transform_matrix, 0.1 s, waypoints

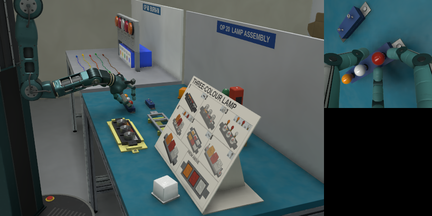R 380 283 45, 32 44 -84, -49 -68 -54, 36, tips 0 -27 153, 23 13 152, -23 13 152. Base. Camera 975 -1211 608, -26 90 -35, 96 28 1
matrix: 0.810 -0.491 0.320 0.380 -0.586 -0.682 0.438 0.283 0.003 -0.543 -0.840 0.045; gripper: 0.036; thumb: 0.000 -0.027 0.153; index: 0.023 0.013 0.152; middle: -0.023 0.013 0.152
base: 0.000 0.000 0.000

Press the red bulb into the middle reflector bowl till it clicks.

matrix: 0.806 -0.497 0.320 0.380 -0.591 -0.675 0.441 0.283 -0.003 -0.545 -0.838 0.044; middle: -0.023 0.013 0.153
base: -0.001 0.000 0.000
